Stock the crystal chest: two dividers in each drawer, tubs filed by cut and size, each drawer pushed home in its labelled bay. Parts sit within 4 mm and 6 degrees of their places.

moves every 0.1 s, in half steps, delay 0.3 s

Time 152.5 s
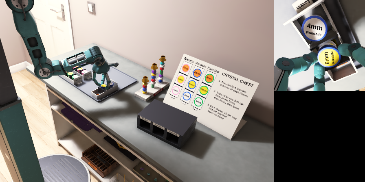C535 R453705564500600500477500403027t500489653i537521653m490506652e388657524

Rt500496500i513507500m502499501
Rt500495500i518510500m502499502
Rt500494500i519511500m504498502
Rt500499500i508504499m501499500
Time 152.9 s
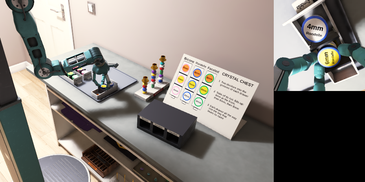C535 R453706564500600500477500403027t500489653i537521653m490506652e388657524

Rt500503500i497498500m500500499
Rt500504500i492496500
Rt500504499
Rm499501500
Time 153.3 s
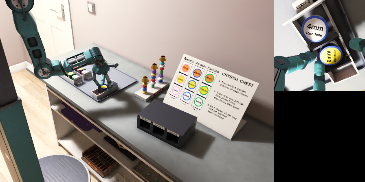C535 R453706564500600500477500403041t500484653i554531653m493504653e388657524

hold
Rt500501500
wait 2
R497490501
R494476506
R486464517500494500500
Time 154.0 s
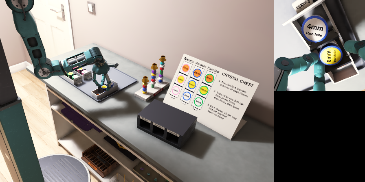C535 R453706564500600500477500403034t500489653i547527653m491505653e388657524

R477458533500484500500
R460470562500468500500
R443486590500456500500
R432498604502450501500
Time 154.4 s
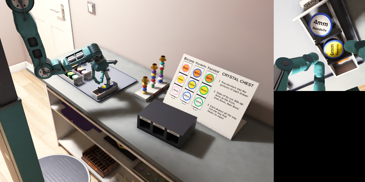C535 R451701566500600500480500402034t500489653i547527653m491505653e388657524

R430500610502446501500
R430500610502446501500
R430498610502446501500
R430498610501446503500
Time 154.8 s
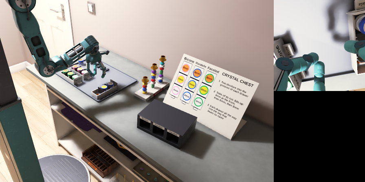C535 R439698585500600500511500401034t500489653i547527653m491505653e390657528

R430498610501446503500
R430498610502446501500
R430498610502446501500
R430498608502448501500
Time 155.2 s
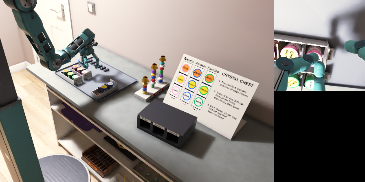C535 R424698607500600499548499412034t500489653i547527653m491505653e394655538

R435500604502450501500
R445506586502458501500
R458514566502468501500
R478522536502482501500
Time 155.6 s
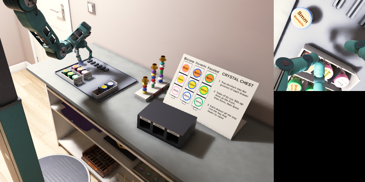C535 R410698630500600499577499437034t500489653i547527653m491505653e397648556

R492524514502492501500
R500516500
hold
hold
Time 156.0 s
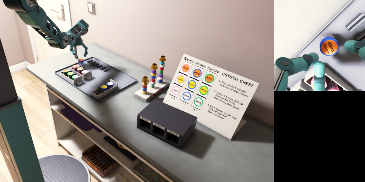C535 R402701641500600499588499453034t500489653i547527653m491505653e397639571

hold
R500508500
R500516500
R500524500
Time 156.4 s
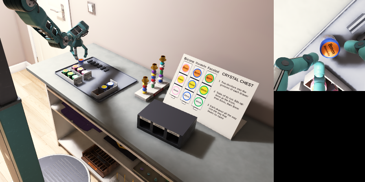C535 R402702641500600500589500453034t500489653i547527653m491505653e397639571

R501526503
R503520504
R504508505
R505502503
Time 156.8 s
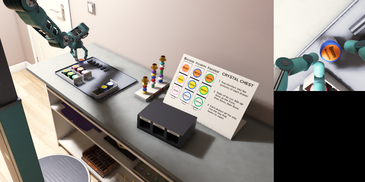C535 R402707641500600500588500453034t500489653i547527653m491505653e397639572

hold
hold
hold
Ri490494500
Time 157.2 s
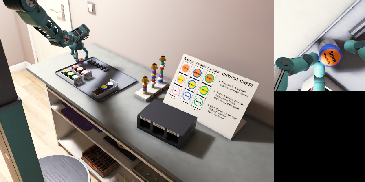C535 R403708642500600500588500453034t500489653i547527653m491505653e398638572

hold
hold
hold
Ri495497499
Rt500501499i493496498m500500499
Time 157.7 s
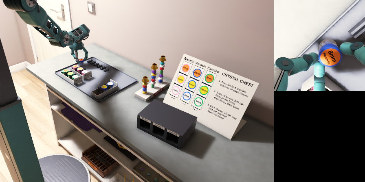C535 R403708642500600500588500453028t500489653i540523653m491505653e398638572

Ri492495497
Rt500502499i491495497
Ri491495497m501499499
Rt500503499i490494498m502499499
hold
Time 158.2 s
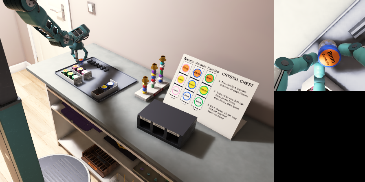C535 R403708642500600500588500453027t500489652i537522652m491505652e398638572

hold
R500488500
R500474500
R499452497
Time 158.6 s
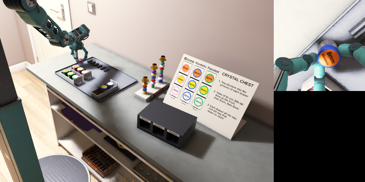C535 R403708642500600500588500453027t500489653i537521652m490506652e398638572

R505436491500504500500
R519444460500518500500
R536466421499534502500
R547482396499544502500
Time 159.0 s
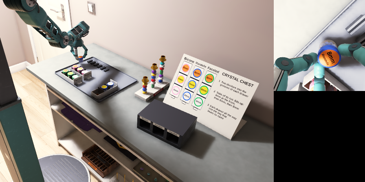C535 R403701642500600500588500453027t500489653i537521652m490506652e397639571

R554488388500548500500
R555494386498550499500
R553496385498550499500
R552498387497548501500
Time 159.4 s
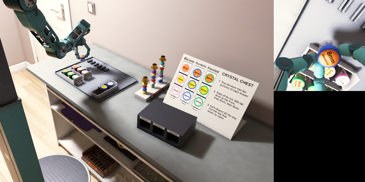C535 R411694626499600501574501433027t500489653i537521652m490506652e396647558

R552498387497548501500
R554498386498550499500
R555500386498550499500
R555502386498550499500
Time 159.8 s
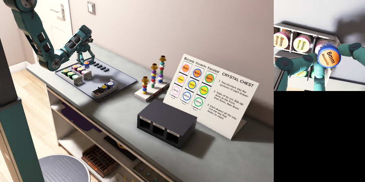C535 R421692602499600501547501412027t500489653i537521652m490506652e393655538

R552502387498550499500
R551502389498548499500
R550504395497546501500
R545508408497540501500
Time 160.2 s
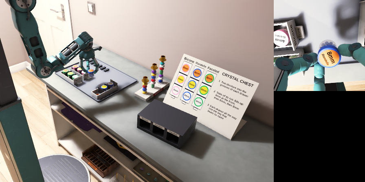C535 R433692579499600501513501401027t500489653i537521652m490506652e386657525

R534510428496530498500
R521516457496518498500
R509520480498510499500
R504516493
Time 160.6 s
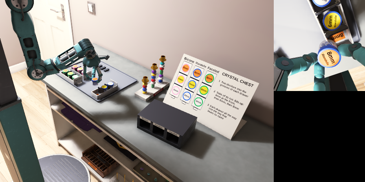C535 R443693557499600501481501402027t500489653i537521652m490506652e380658521

hold
hold
hold
hold
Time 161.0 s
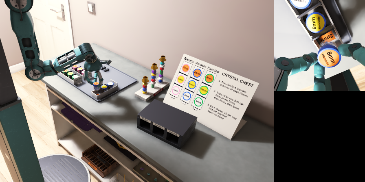C535 R444696554500600501477501403027t500489653i537521652m490506652e379658520

R501512503
R501526503498500499500
R502538501
R502542501
R502536501500498500500
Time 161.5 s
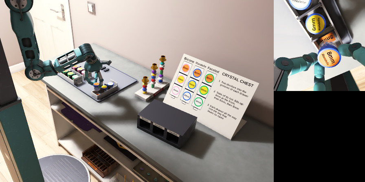C535 R444698555500600500476500403027t500489653i537521652m490506652e379658520

R500524500
R500512500
hold
hold
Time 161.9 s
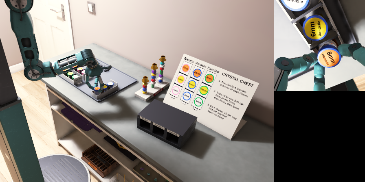C535 R444705555500600500477500403027t500489653i537521652m490506652e378658520

hold
Rt500501500i515509500m501499501
Ri518510500m502499501
Ri519511500
Ri508505499m501500500
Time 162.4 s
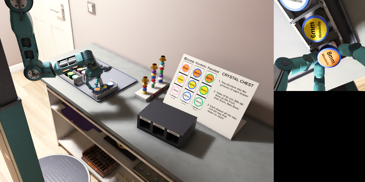C535 R444706555500600500477500403028t500490653i538522652m491505652e377658520

Ri497498500
Ri493496500m499500499
Rt500499500i493496501
hold
